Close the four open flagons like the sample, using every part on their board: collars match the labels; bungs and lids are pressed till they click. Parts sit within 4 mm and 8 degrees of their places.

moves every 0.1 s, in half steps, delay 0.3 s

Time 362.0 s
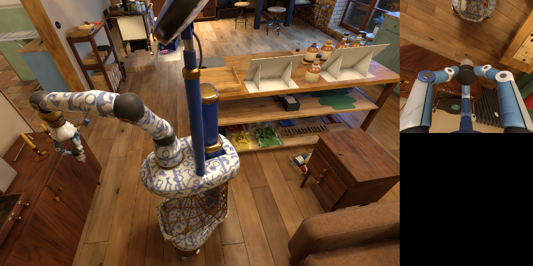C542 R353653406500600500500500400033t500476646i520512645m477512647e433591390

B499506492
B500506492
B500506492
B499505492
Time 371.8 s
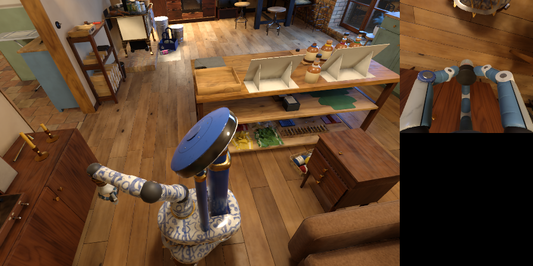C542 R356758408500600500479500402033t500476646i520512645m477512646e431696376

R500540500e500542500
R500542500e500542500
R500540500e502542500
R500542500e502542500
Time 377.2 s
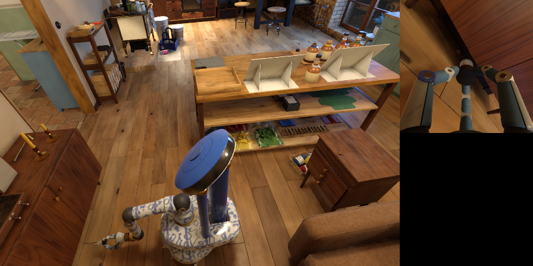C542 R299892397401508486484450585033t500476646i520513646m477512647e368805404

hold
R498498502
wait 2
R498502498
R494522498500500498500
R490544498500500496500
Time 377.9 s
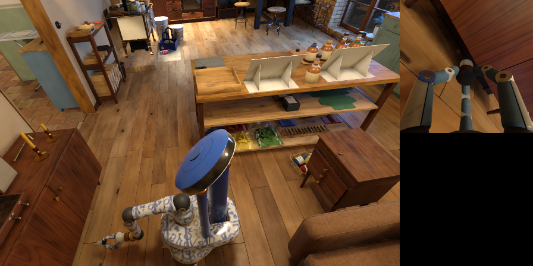C542 R299891397401509486484450585033t500476646i520513646m477512647e368805404

R486558498
R484564498500500496500
R484566498500500494500
R486566498
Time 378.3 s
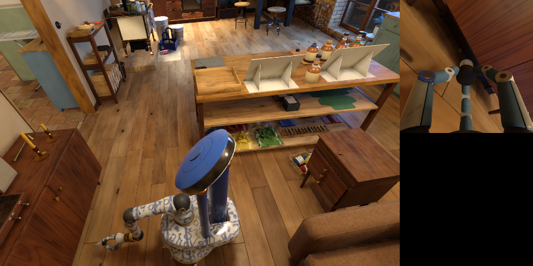C542 R297898396401510486483450585033t500476646i520513646m477512647e369812405

R488562498500500496500
R488554500502500496500
R492532500
R498512500500500498500
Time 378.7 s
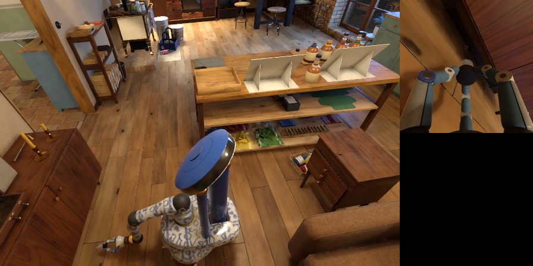C542 R294912396402512486482451585033t500476646i520513646m477512647e374826406

Rm521490490
hold
hold
R502506500502500496500
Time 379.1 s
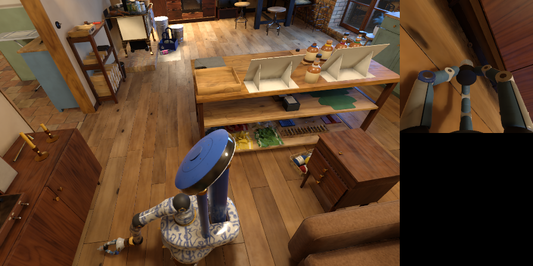C542 R292918396402514486481451585033t500476646i520513646m477512647e376830406

R502512502502500494500
R502514502502500492500
R502514502500502492500
hold
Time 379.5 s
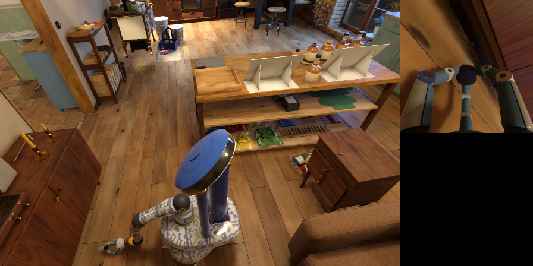C542 R293919396402516486480451585033t500476646i520513646m477512647e376830406

R500502500500500498500
hold
hold
hold
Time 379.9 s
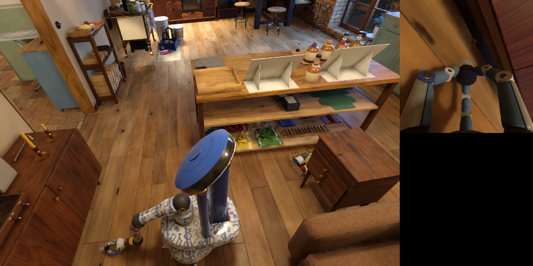C542 R293921396403520487479451585033t500476646i520513646m477512647e375830406

hold
B501500500
hold
B502500500
B502499500
B503499500
B503500500
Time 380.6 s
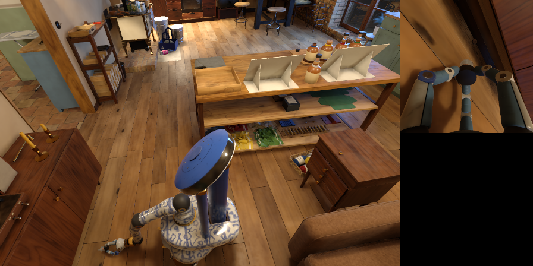C542 R293921396403520487479451585033t500476646i520513646m477512647e375830406

B504500500
B504499500
B504499500
B504500500
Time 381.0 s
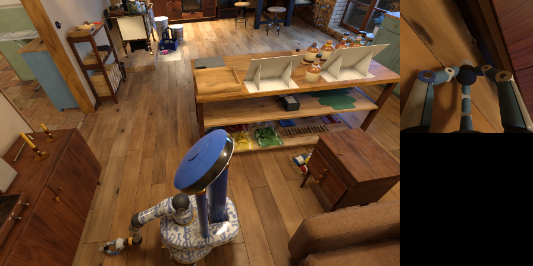C542 R291921396403520487479451585033t500476646i520513646m477512647e373830406

B504500500
B505499500
B505499500
B505500500
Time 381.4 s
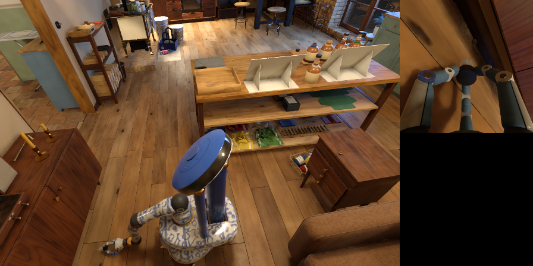C542 R289921396403520487479451585033t500476646i520513646m477512647e372830406

B505500500
B506499500
B506499500
B506499500
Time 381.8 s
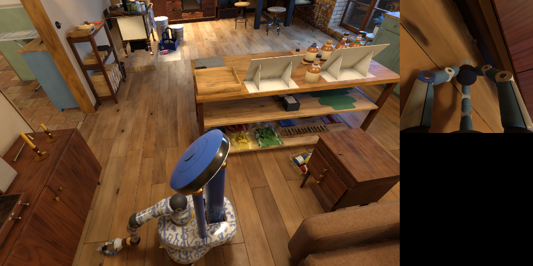C542 R287921396403520487479451585033t500476646i520513646m477512647e370830406

Ri480489489m520488490 B505499500
B505499500
B505500500
B506500500
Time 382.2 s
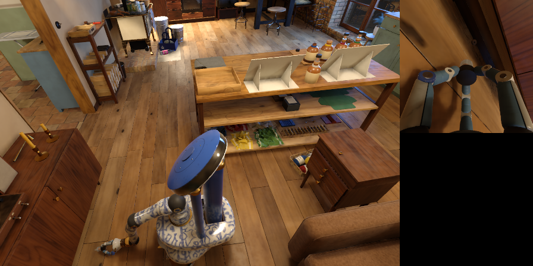C542 R285921396403520487479451585033t500476646i520513646m477512647e367830406

B505499500
B505499500
B505500500
B505500500
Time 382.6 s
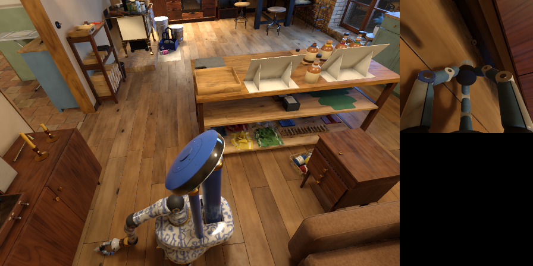C542 R283921396403520487479451585033t500476646i519513645m476512647e365830406

Ri482488490m521490490 B504499500
B503499500
B503500500
B503500500
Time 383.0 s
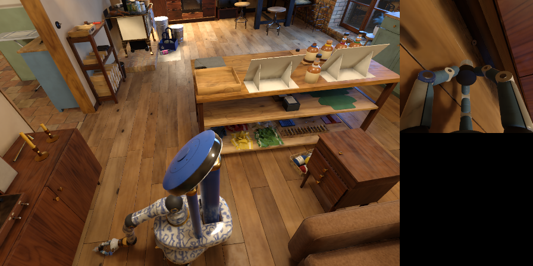C542 R281921396403520487479451585033t500476646i519513645m476512647e363830406

B503500500
B503499500
hold
hold
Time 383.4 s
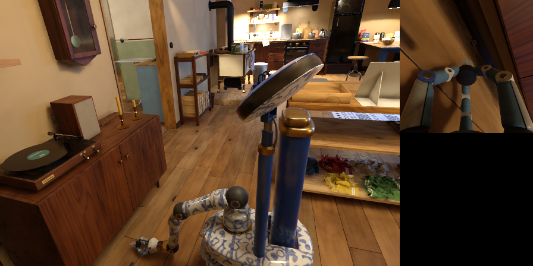C524 R382820521406520528515451586033t500476646i520512645m477512647e461729496

B501500500
hold
hold
B501500500
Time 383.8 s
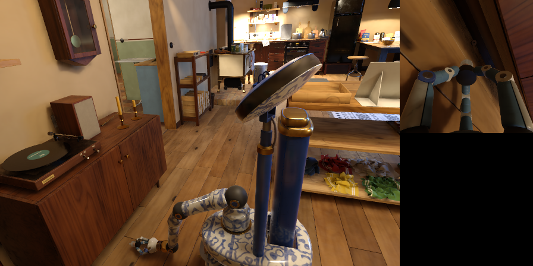C524 R381820521406520528515451586033t500476646i520512645m477512647e461729496

B503500500
B505500500
B506500500
B507499500
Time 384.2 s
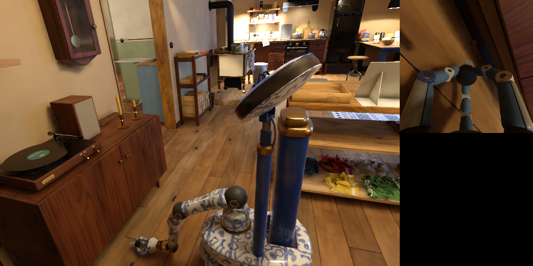C524 R381820521406520528515451586033t500476646i520512645m477512647e460729497

B508499500
B509499500
B510499500
B510498500
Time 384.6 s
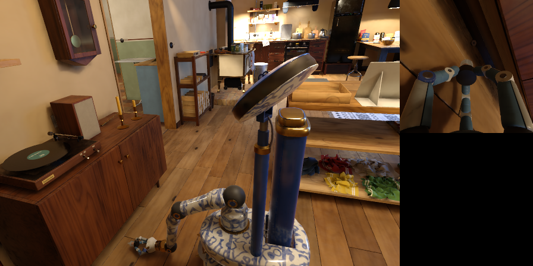C524 R378820522406520528515451586033t500476646i520512645m477512647e457729498

B510498500
B510499500
B511499500
B510499500
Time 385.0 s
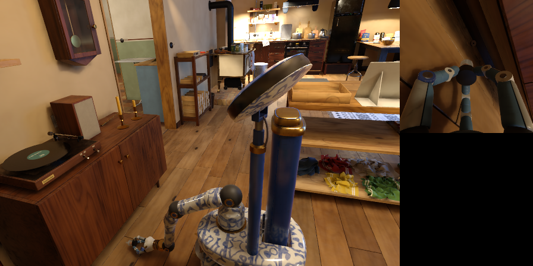C524 R374820524406520528515451586033t500476646i520512645m477512647e453729500

B509499500
B508499500
B507499500
B505499500
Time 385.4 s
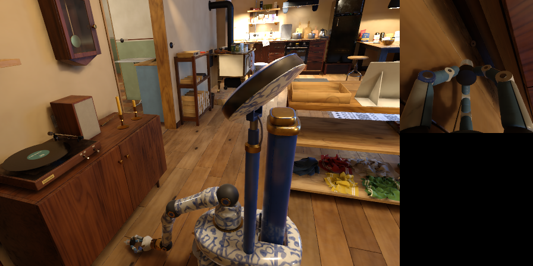C524 R370820526406520528515451586033t500476646i520512645m477512647e450729501

B504500500
B503500500
hold
B501500500
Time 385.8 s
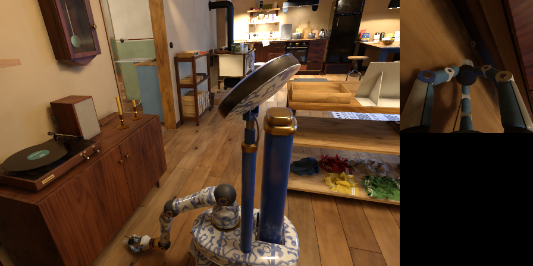C524 R368820527406520528515451586033t500476646i520512645m477512647e447729502

B502500500
B504499499
B505499499
B506499500
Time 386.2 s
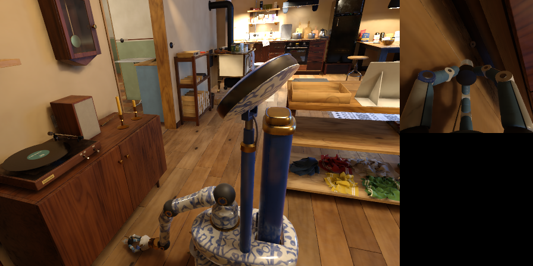C524 R367820527406520528515451586033t500476646i520512645m477512647e447729502

B507499501
B509499500
B510499500
B510499500
